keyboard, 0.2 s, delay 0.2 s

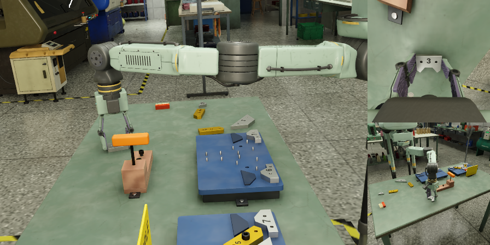R -221 424 1036, 0 100 -1, -96 0 -28, 58. Base. Camera 446, -2 34 94, 100 7 0

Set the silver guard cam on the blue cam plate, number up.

> d1 r6 s1 x12
